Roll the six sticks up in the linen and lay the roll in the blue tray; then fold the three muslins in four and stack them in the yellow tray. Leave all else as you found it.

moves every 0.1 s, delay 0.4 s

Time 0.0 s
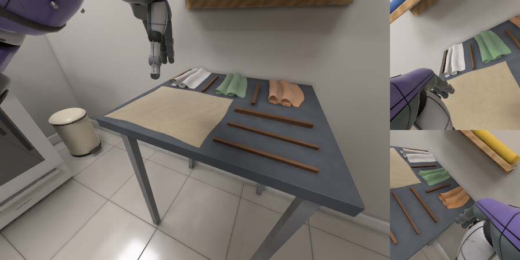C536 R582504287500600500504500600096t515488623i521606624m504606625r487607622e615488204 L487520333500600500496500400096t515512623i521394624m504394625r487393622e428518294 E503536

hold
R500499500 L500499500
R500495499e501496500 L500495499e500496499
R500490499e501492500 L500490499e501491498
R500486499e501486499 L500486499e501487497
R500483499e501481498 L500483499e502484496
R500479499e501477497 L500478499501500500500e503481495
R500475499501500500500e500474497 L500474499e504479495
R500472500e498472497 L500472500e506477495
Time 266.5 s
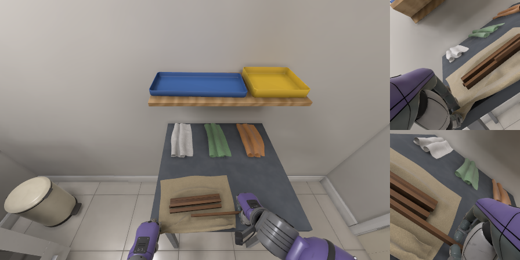C545 R541651297500600500495500600000t518536606i519554608m507545562r490543556e596591220 L467652281500596527500527404000t516456622i520443625m504445624r487448622e411590197 E500545

R486498510497499500500
R484498511496500500500
R484498511496500500500
R484498511497499500500
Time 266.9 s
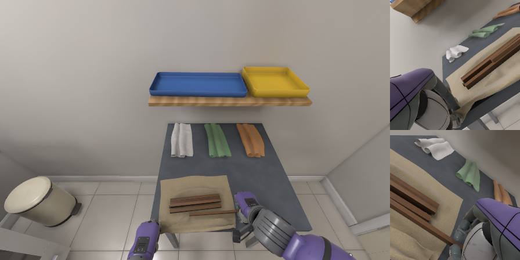C545 R539651298500600499494501600000t518536606i519554608m507545562r490543556e595592221 L467652281500596527500527404000t516456622i520443625m504445624r487448622e411590197 E500545

R485498511497499500500
R485499511497499500500
R486500511497499500500
R486501511496499500500
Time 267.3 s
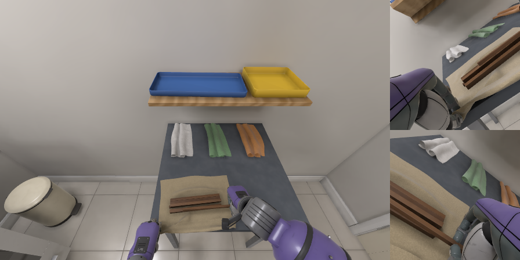C545 R533650302500600494494506600000t518536606i519554608m507545562r490543556e590596228 L467652281500596527500527404000t516456622i520443625m504445624r487448622e411590197 E500545

R487502510496499500500
R486501510497499500500
R487501510497499499500
R489503508497499499500
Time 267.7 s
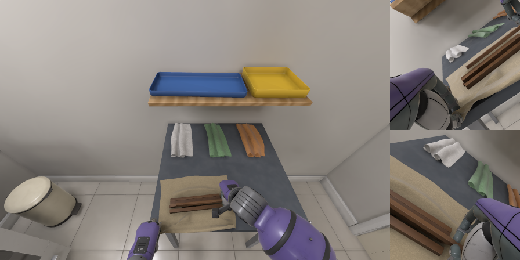C545 R526650307500599489492511599000t518536606i519554608m507545562r490543556e584599234 L467652281500596527500527404000t516456622i520443625m504445624r487448622e411590197 E500545

R492504505498500500500
R496505503t500504499i501495496r500501499
R499506501
R500506500
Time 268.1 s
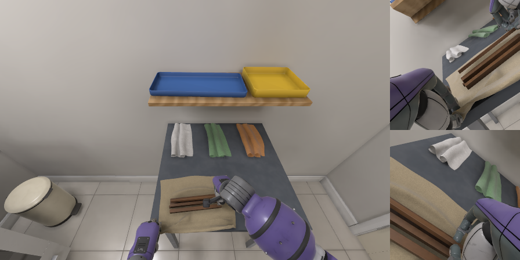C545 R521650311501599484491516598000t518536606i519554608m507545562r490543556e578602241 L467652281500596527500527404000t516456622i520443625m504445624r487448622e411590197 E500545

R500505500
hold
hold
hold
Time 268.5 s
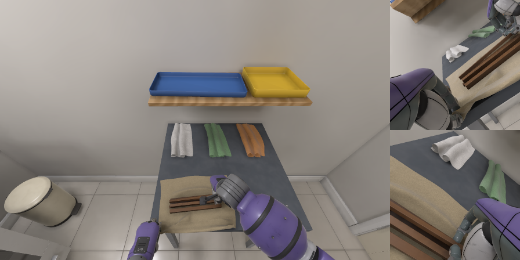C545 R519653312501599483491517598000t518535606i519554607m507545562r490543555e575602243 L467652281500596527500527404000t516456622i520443625m504445624r487448622e411590197 E500545

hold
Ri501495497
Rt500502500i500498499
Rt500499500i500501500
hold
Rt500498500i500502500
Rt500497501i500502500
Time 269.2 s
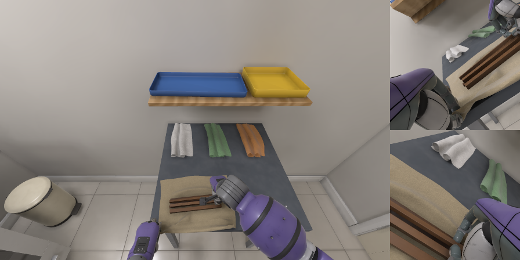C545 R519654312501599483491517598000t518535606i519554607m507545562r490544555e575602242 L467652281500596527500527404000t516456622i520443625m504445624r487448622e411590197 E500545

Rt500497500i500502500
Rt500499500i499504500m500499503r500499503
Rt500501500m500499506r500497506
Rm500500507r500497506
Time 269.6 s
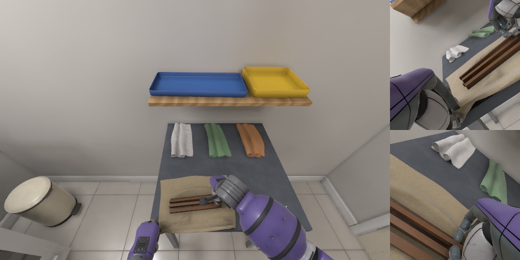C545 R519654312501599483491517598001t518534606i519556608m507545562r490544555e575602242 L467652281500596527500527404000t516456622i520443625m504445624r487448622e411590197 E500545

Rm500500506r500498506
Rm500500506r500500505
Rm500499503
Rm500500502r500500502
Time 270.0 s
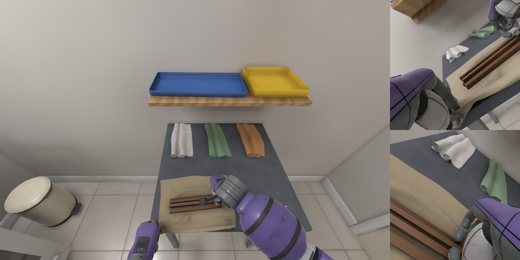C545 R519654312501599483491517598005t517532607i518560608m507544566r490542558e575602242 L467652281500596527500527404000t516456622i520443625m504445624r487448622e411590197 E500545

hold
hold
R500499500
R500497500
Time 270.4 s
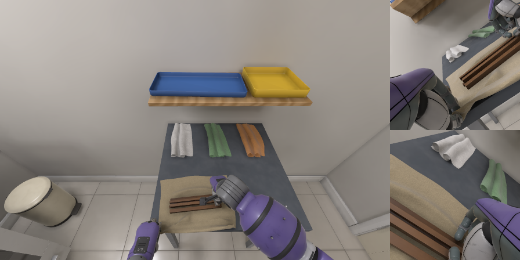C545 R519654312501599483491517598005t517532607i518561608m507543573r490541565e575602242 L467652281500596527500527404000t516456622i520443625m504445624r487448622e411590197 E500545

R500495500m499500501
R501494500i500501500
R502493499t500499500
R503491498501500500500
R507491496503502500500t500496500i499503500
R513490493506503500500t500498500i500501500
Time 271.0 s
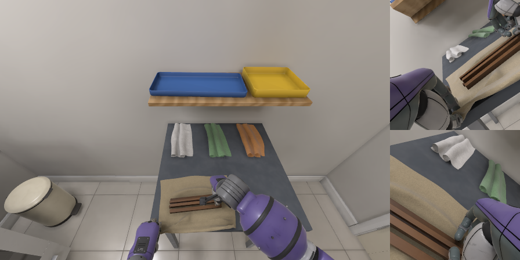C545 R519653312501599483491517598005t517532607i518561608m506543574r490540566e575602243 L467652281500596527500527404000t516456622i520443625m504445624r487448622e411590197 E500545

R518490491508504500500t500495500i499505500
R520490490509505501500t500497500i500502500
R518492491508505501500t499495501i499505500e518492481
R513494493506503500500t499497500
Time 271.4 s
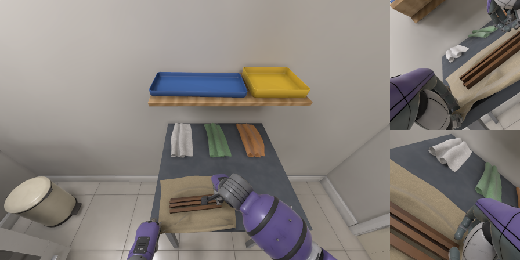C545 R521649311501599485492515599007t517531607i518563608m506543574r490540566e577602241 L467652281500596527500527404000t516456622i520443625m504445624r487448622e411590197 E500545

R508496496
R503498498501501500500
hold
hold
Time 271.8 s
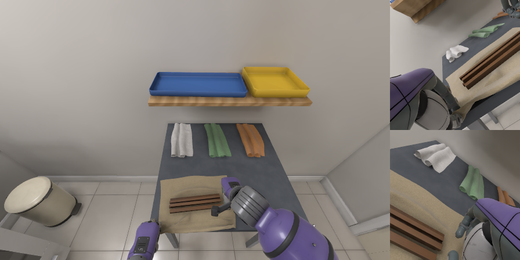C545 R528645308500600497499503600014t517526607i517567608m506543574r490540566e584599233 L467652281500596527500527404000t516456622i520443625m504445624r487448622e411590197 E500545

hold
hold
Rt501499502i500502503m500500502
Rt501492510i499511512m500500513r500499508
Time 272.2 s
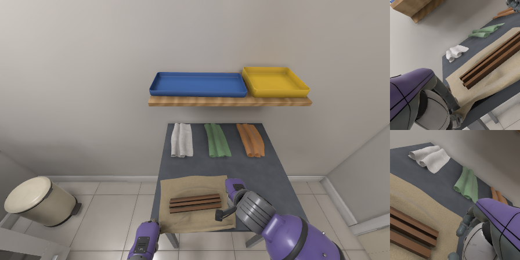C545 R530644307500600500500500600017t517524607i517569608m506543574r490540566e586598230 L467652281500596527500527404000t516456622i520443625m504445624r487448622e411590197 E500545

Rt501480517i501524517m499517537r499502529
Rt501472514i504530511m498548546r498531551
Rt500474506i505519504m499558533r497558545
Rt498484500i503507500m500545512r499557523
Rt497493498i501504499m500519500r500537503
Rt498497499m500507499r500516498
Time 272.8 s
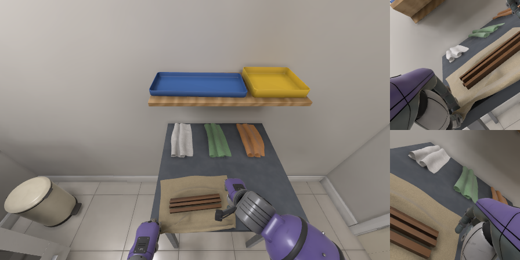C545 R530644307500600500500500600045t518510621i517590624m505551603r490539588e586598230 L467652281500596527500527404000t516456622i520443625m504445624r487448622e412590197 E500545

hold
hold
R500501500t500501500i500499500m500499500r500499500
R500503501t500503501i500497501m500497500r500498500
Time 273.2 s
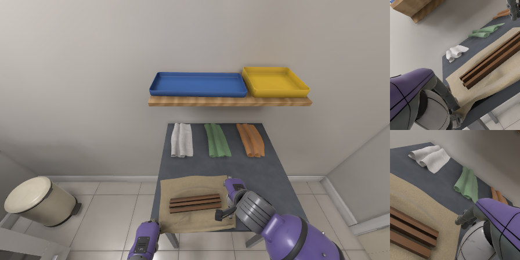C545 R530644307500600500500500600096t516489623i521604625m504604625r488603623e586598230 L467652281500596527500527404000t516456622i520443625m504445624r487448622e411590197 E500545

R501504501t500506501i500496501m500495500r500497500
R501505502i500495501m500497500
R501505502t500504501i500497501m500499500r500496500
R500505502t500507502i500495501m500498501r500494500
R501506502t500503500i500496500m500495500r500497500
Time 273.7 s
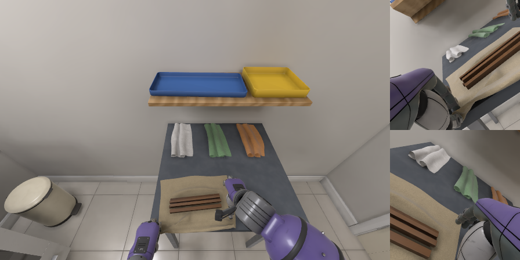C545 R530645307500600500500500600096t515489623i521604625m504605625r488605622e586598230 L467652281500596527500527404000t516456622i520443625m504445624r487448622e411590197 E500545

R501506502t500503500i500499500m500499500r500496500
R500505502t500497499i500502499m500499500r500498500
R500505502t500502499i500497499m500495500r500496500
R501506502i500497500m500495500r500496500
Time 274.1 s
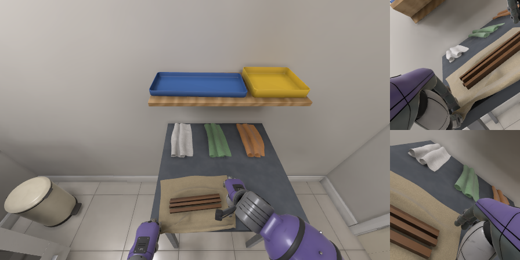C545 R531647308500600500500500600090t515495625i521599626m504602625r488600622e586599230 L467652281500596527500527404000t516456622i520443625m504445624r487448622e411590197 E500545

R501506502t500504500i500495500m500495500r500496500
R500505502t499505500i500495500m500495500r500496500
R500505501m500495500r500497500
R500504500t500503500i501500500m500499500
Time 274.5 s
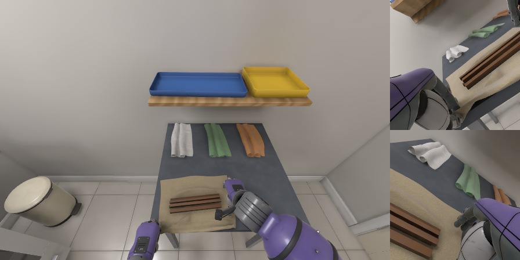C545 R531649309500600500500500600085t515497625i521596625m504598625r488596622e585599231 L467652281500596527500527404000t516456622i520443625m504445624r487448622e411590197 E500545

R500504500t500508500i500497500m500498500
R500504500t500501500i500499500m500499500
R500505500t500499500
R500504500
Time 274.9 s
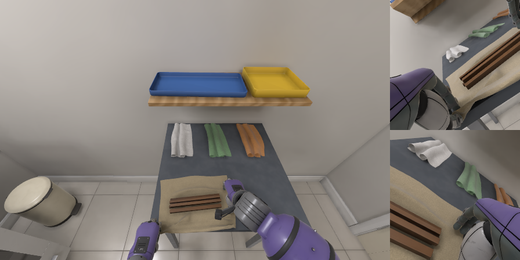C545 R531651309500600500500500600072t515503624i521590625m504591625r488591622e585599231 L467652281500596527500527404000t516456622i520443625m504445624r487448622e411590197 E500545

Rt500498500
R500501500
hold
hold
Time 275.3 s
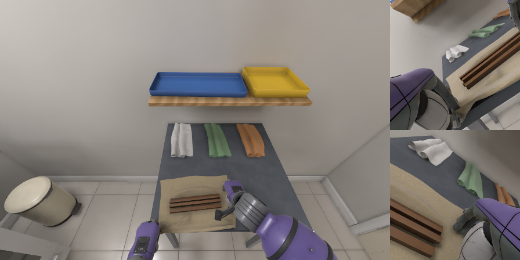C545 R531653309500600500500500600068t515506624i521589625m504590625r488590622e584599230 L467652281500596527500527404000t516456622i520443625m504445624r487448622e411590197 E500545

R500501498
R500501497m499500500
R501501495 L500501499
R501501494 L500501498
R500501493 L500501498
R500501492500501500500
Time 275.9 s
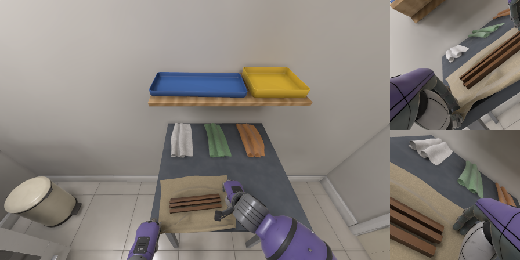C545 R531653309500600500500500600070t515505624i521589625m504590625r488590622e584599230 L467652281500596527500527404000t516456622i520443625m504445624r487448622e412590197 E500545

R500500493 L500501498
R500500493m501499500 L500501497
R500500493 L500502497
R500501493500501500500 L500502497
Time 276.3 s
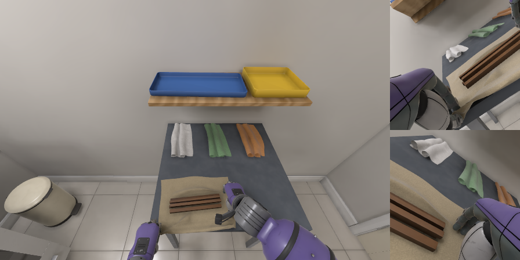C545 R531654307500600500500500600070t515505624i521589625m503590625r488590622e585599228 L467653280500596527500527404000t516456622i520443625m504445624r487448622e412590196 E500545

R500501493 L500502496
R499500493 L500502496
R500500493 L500502496
R500500493499501500500 L500502496
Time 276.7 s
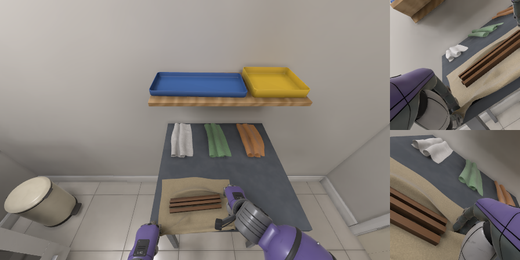C545 R531653304500600500501500600070t515505624i521589625m504589625r488590622e585599226 L467653279500596527500527404000t516456622i520443625m504445624r487448622e412590196 E500545

R500500493m500500501 L500502496
R499501494 L500502496
R500501495 L500501497
R500501496500500500500m499499500 L500501498
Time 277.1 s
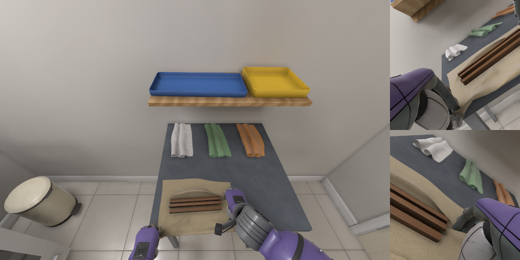C545 R531654301500600500502500600070t515505624i521589625m504589625r488590622e585599223 L467654278500596527500527404000t516456622i520443625m504445624r487448622e412589195 E500545

R500501497
hold
hold
Rm500499500
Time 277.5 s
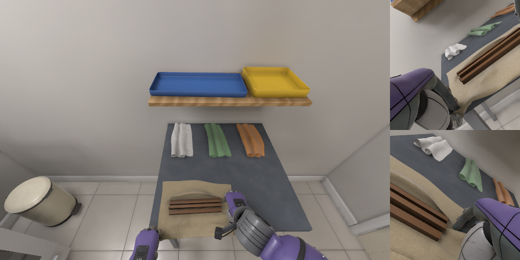C545 R531653299500600500503500600070t515505624i521590625m504590626r488590622e585598221 L467655276500596527500527404000t516456622i520443625m504445624r487448622e412589194 E500545

hold
hold
hold
hold
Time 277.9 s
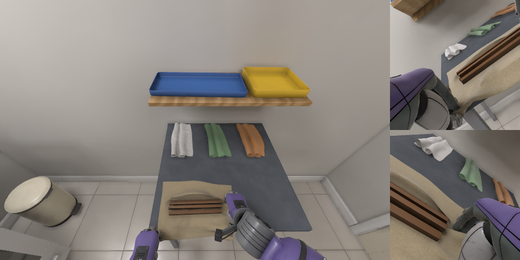C545 R531653298500600500503500600070t515505624i521590625m504590625r488590622e585598221 L467655276500596527500527404000t516456622i520443625m504445624r487448622e412589193 E500545

hold
Rm501500500
hold
hold
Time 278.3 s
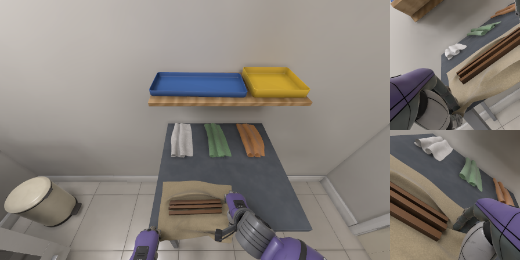C545 R531653298500600500503500600070t515505624i521590625m504589625r488590622e585598221 L467655276500596527500527404000t516456622i520443625m504445624r487448622e412589193 E500545

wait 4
R500500500
R500498500 Lt501493498i500507498
R500496500 Lt500497499i500505498m500501500r500498500
R500495500r500499500 L500500499t500505501i500501500m500497501r500494500
R500495499e504498502 Lt499512502i500496500m500493501r500490500
R501494498501500500500r500498500 L500500499t500510502i501497501m500496501r500494500
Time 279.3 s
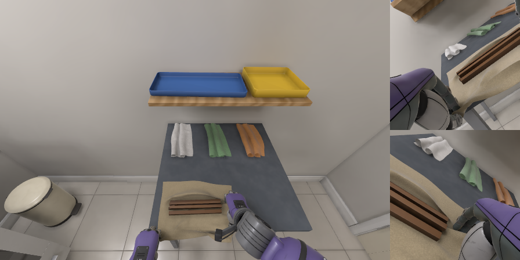C545 R531653298500600500503500600070t515505624i521590625m504589625r488590622e585598221 L467655276500596527500527404000t516456622i520443625m504445624r487448622e412589193 E500545

R501493496502500500500t500505500i500497500m500499500r500494500 Lt500512501i501492500m500493500r500492500
R500493495502499500500t500502500i500498500m499498500r500499500 L500500499t500504500i500498500m500498500r500498500
R500494494502499500500t500504500i500498500r500496500 L500497499t500507500i500494500m500493500r500493500
R501493495503499500500t501500500m500498500r500501500 L500494499499500500500t500502500i500498500m500498500r500498500
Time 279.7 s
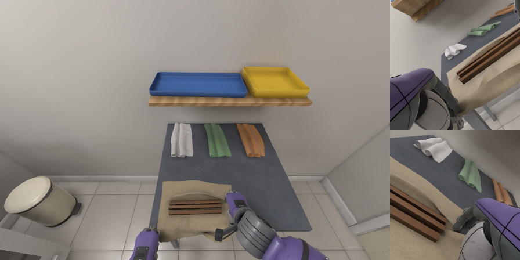C545 R531652298500600500503500600070t515505624i521589625m505589625r488590622e586598221 L467655275500596527500527404004t515461623i520442625m504442625r487442622e412589193 E500545

R501493495t500499500 L499491500498500500500t500506500i500494500m500494500r500494500
R501493495502499500500t500500499i500498500m500498500r500501500 L499488500498500500500t500502500i500498500m500498500r500498500
R501494495503499500500t500505500m500499500 L498487500498500500500t500505500i500495500m500495500r500495500
R501494494t500502500m500498500r500499500 L499487500498500500500t500503500i500497500m500498500r500498500
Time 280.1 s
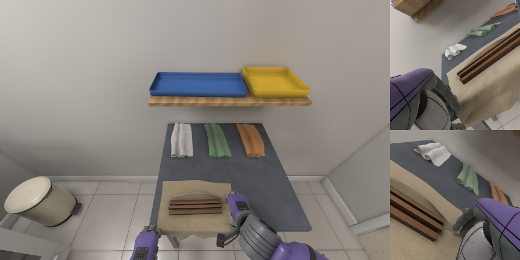C545 R531649296500600503502497600065t515508624i521587625m504588625r488585622e588597219 L467654275500596527500527404022t515472624i521435625m504434625r487434622e412588193 E500545

R501493494502500500500m500499500 L499487500497500500500t500505500i500495500m500496500r500496500
R501493495502499500500i500499500m500499500r500499500 L499488500t500503500i500498500
R501494495502499500500 L499489500498500500500t500503500i500497500m500497500r500497500e494498504
R501496497502500500500 L500492500e495499504
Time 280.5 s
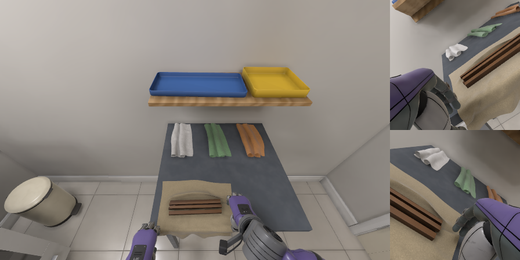C545 R532646293500600507501493600061t515510624i521585625m504586625r488586622e589595217 L466649275500597524500524403031t515476624i521430625m504430625r487429622e410587193 E500545

R500498498501500500500 L500496500i500499500
hold
hold
hold
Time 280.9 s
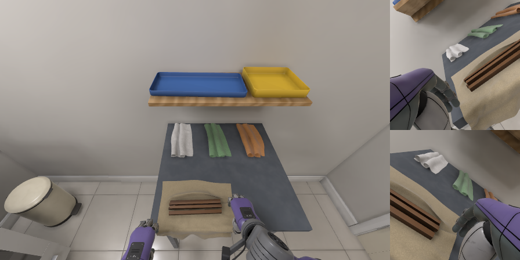C545 R532643291500600510500490600060t515510624i521585625m504585625r488585622e591594214 L466644275500598521500521402039t515480624i521426625m504426625r487426622e408586194 E500545

hold
hold
hold
hold
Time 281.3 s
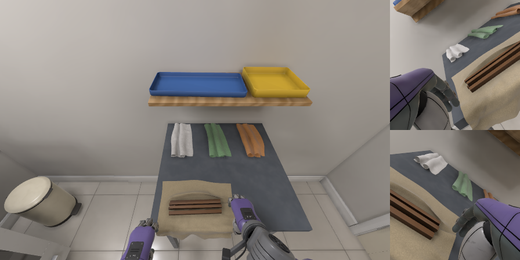C545 R532643291500599510500490599060t515510624i521585625m504585625r488585622e591593213 L466644275500598521500521402040t515480624i521426625m504426625r487425622e407586195 E500545

hold
hold
hold
R500500501 L500500501
R500500503500496500500i500499500m500499500r500499500 L500499505499503501500
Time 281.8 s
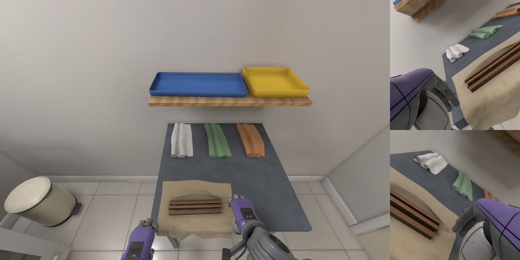C545 R532643291500599510500490599060t515510624i521585625m504585625r488585622e591593213 L466644275500598521500521402040t515481624i521426625m504426625r487425622e407586195 E500545

R500500505499492499500t500502500i500497500m500497500r500497500 L500499510498507501500t500499500i500501500
R500500508499488499500t500504500i500498500m500499500 L501499517497513501500
R499499511499484499500t500502500i500498500m500498500 L502498521497516502500r500501500
R499499512498482499500t500502500i500498500r500498500 L502498523497518502500m500501500
R500499512498482499500t500507500i500496500m500497500r500497500 L501498523497518502500m500499500
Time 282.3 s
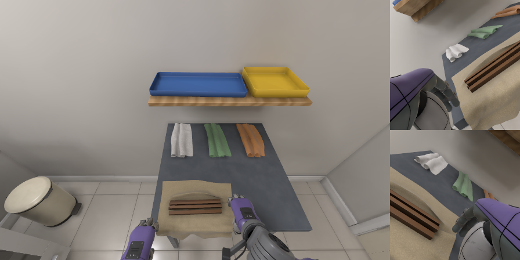C545 R532643292500599511498489599060t515510624i521584625m504585625r488585622e592593214 L466644275500598521499521402040t515481624i521426625m504426625r487425622e407586196 E500545

R500499512498482500500t499500500i501500500m500499500 L501498523497518501500m500501500
R500498512498482500500t500504500i500497500m500498500r500497500 L501498524497518501500m500499500
R500499512498482499500t500501500m500498500 L501498523496518501500t500496500i500502500m500501500
R500499512499482499500t500503500i500498500m500499500r500497500 L501497524496518502500t500499500i500501500m500502500r500501500
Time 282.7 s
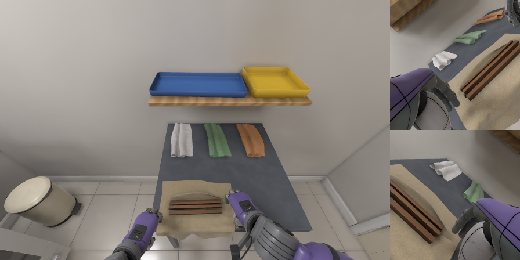C545 R532642296500600509477492597055t515512624i521582625m504582625r488582622e598589222 L467643283501599516478516404038t515480624i521427625m504426625r487426622e399586209 E500545

R500499512498482500500t500507499i500496499m500497499 L501498524497518502500t500496500i500502500m500502500
R500498512498482500500t500503500i500496500m500495500r500497500 L502498523497518501500t500501500i500501500
R500498512498482499500t500502500i500498500m500499500 L502498523496518501500i499500500
R499499512498482499500t500506499i500496500m500498500r500497500 L501498523496518502500i500499500
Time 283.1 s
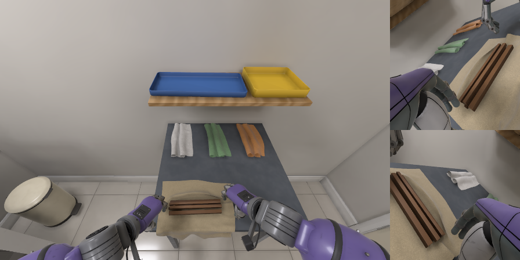C545 R532642300499600506456494589049t515516624i521579625m504580625r488579622e604584233 L467643291502599512456512411038t515480624i521427625m504426625r487426622e392582225 E500545

R500499513498482499500t500501500i500498500m500497500 L502498524497518501500
R500499513498482500500t500502500m500498500r500497500 L502498523497518501500i501500500r500501500
R500501512498482500500t500499501i500499500m500499500 L502499522497517501500t500495500i500503500m500501500
R499502512499482500500t500499500i501500500r500498500e496492524 L502502521497518501500t500499500i500501500
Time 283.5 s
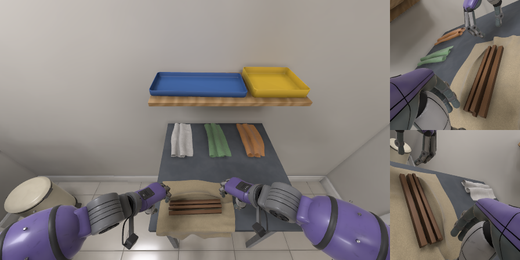C545 R531641305499600503431497573040t515520624i521575625m504576625r488576622e608578243 L468642302502600506432506427035t515478624i521429625m504428625r487427622e390578241 E500545

R498506513500482500500t500504500i500497500m500498500 L502506518498518501500t500496500i500502500m500501500r500501500
R499509514500482500500t500501500i500499500r500499500 L502509516499518500500t500501500i499500500m500499500
R499512514499482500500t500501500m500499500 L501511515500518500500i500501500m500501500
R499512514500482500500t500505499i500497500m500498500r500499500 L501512514500518500500t500501500m500502500r500501500
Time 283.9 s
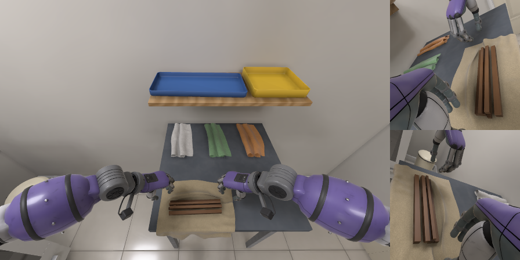C545 R532641310500600501416500555035t515523624i521572625m504574625r488573622e608574253 L469641310501600502417502444035t515478624i521428625m504428625r487428622e391573255 E500545

R498512514500482500500t500499500i500501500m500501500 L501512514500518500500
R498511514500483500500t500504500i500498500m500499500 L501511514500518500500
R499509512500486500500t500497501i500500501m500498500 L501509512500515500500t500496500i500502500r500501500e517502517
R499506509501490500500t500501500i500498500m500499500 L501507508500510500500t500499500i499500500
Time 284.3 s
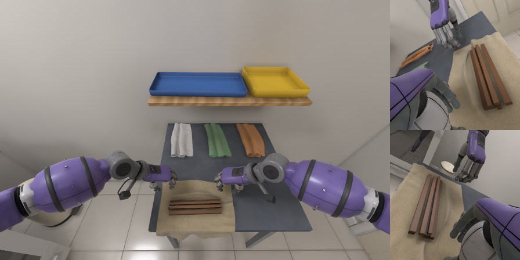C545 R531645316500600500404500529032t515525624i521571625m504572625r488571622e604573262 L469645318500600500404500470032t515476624i521430625m504428625r487429622e396573265 E500545

R500504504501494500500t500497500i500500499m500498500 L501504504500506500500i500499500
R500502501i500500499 Li500499500
Ri500501500 Lt500501500
hold
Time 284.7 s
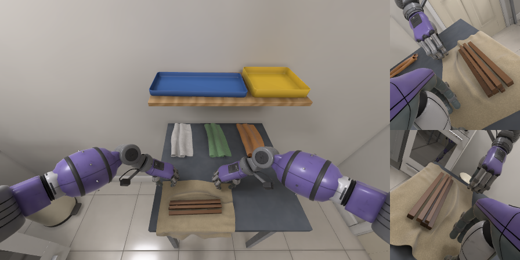C545 R530649321500600500400500505029t515527624i521569625m504571625r488570622e597576269 L470649324500600499400500495030t515475624i521431625m504431625r487430622e403575272 E500545

hold
R500501500 L499501501
R501502500 L499502501
R502504500 L500504500
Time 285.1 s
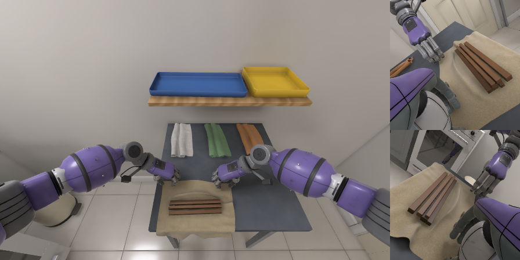C545 R530650323500600500400500500031t515524624i521569625m504569625r488570622e595577270 L470650325500600499400500500030t515476624i521430625m504431625r487430622e405575274 E500545

R502505501 L500505500
R502505501 L500506501
R502505501 L500505501
R502505500 L501504500
R501503500 L500503500
